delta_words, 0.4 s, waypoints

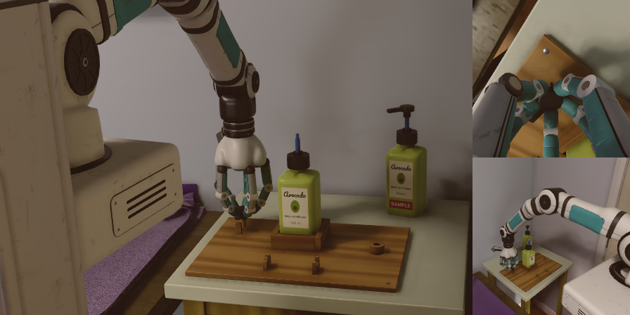R -18 553 1450, 0 100 0, 84 0 -54, 22, tips 0 -19 146, 18 -6 146, 11 15 147, -12 16 146, -19 -6 146. Base. Camera 595, -2 30 95, 100 6 0

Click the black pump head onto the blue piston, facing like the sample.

R right 1 up 75 near 1 cw 9 close 15t500513493i483506490m489484489r511486490l517506490 B500500500
